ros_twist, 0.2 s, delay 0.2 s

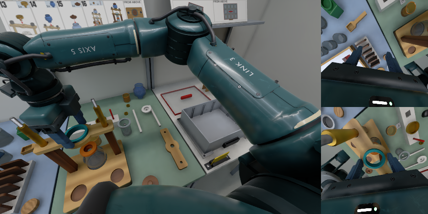R 388 108 993, 0 0 -100, 94 -33 0, 71. L 443 339 963, 14 -15 -98, -69 -72 1, 68. Base. Head -23 42. Camera 106 -33 1271, 68 -29 -67, -39 -92 0

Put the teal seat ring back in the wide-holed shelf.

right_twist: {linear: {x: 0.004, y: -0.003, z: 0.057}, angular: {x: 0.00, y: 0.00, z: 0.00}}
right_gripper: {position: 0.071}
left_twist: {linear: {x: 0.000, y: 0.000, z: 0.000}, angular: {x: 0.00, y: 0.00, z: 0.00}}
left_gripper: {position: 0.068}
cmd_vel: {linear: {x: 0.000, y: 0.000}, angular: {z: 0.00}}
head: {pan: 0.00, tilt: 0.00}
